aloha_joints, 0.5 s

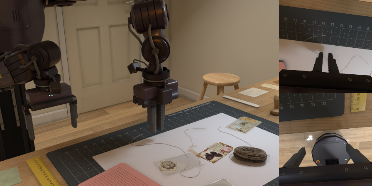R joints 8 -6 -43 106 2 -115 41, 372 47 773, 0 0 -100, 0 -100 0, 110. L joints 97 36 -115 75 -72 11 -50, 567 258 793, 0 0 -100, -2 100 0, 13. Torso joints 639. Camera 1131 -170 1135, -78 53 -33, 56 83 -3
[1.692, 0.633, -2.000, 1.302, -1.250, 0.188, -0.869, 0.12, 0.136, -0.101, -0.746, 1.846, 0.039, -2.013, 0.716, 1.00, 0.639]

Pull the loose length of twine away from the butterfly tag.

[1.700, 0.671, -2.104, 1.155, -1.189, 0.269, -1.336, 0.12, 0.135, -0.101, -0.745, 1.847, 0.039, -2.013, 0.715, 1.00, 0.639]
